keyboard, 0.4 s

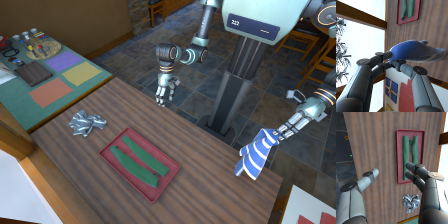R -10 620 563, -1 94 -34, -60 -28 -75, 60, tips 0 -39 146, 12 38 147, -12 38 147. L 370 483 286, -64 67 -38, 43 72 55, 0, tips 0 4 142, 12 -7 145, -12 -4 144. Base. Camera 1724, 0 78 62, 100 0 0

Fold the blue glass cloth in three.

R> a1 L> a1 B -18 14 0.0
